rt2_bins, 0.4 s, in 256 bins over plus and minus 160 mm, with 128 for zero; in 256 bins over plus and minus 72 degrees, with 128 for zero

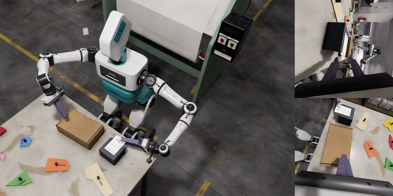R 523 -98 166, 9 42 -90, 100 0 10, 0. L 437 287 85, 16 -96 -24, 29 -18 94, 44. Base. Camera 1090 759 1513, -56 -29 -78, -51 86 5

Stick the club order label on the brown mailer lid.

0 128 128 128 128 128 128 255 128 126 128 128 128 128 255 128 128 128
